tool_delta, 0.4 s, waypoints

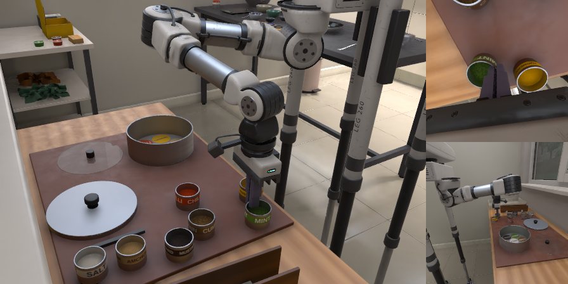R 89 483 636, -1 100 0, -41 0 91, 3. Base. Camera 534, 1 48 88, 100 -1 0

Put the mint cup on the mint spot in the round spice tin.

R503507451500500500498
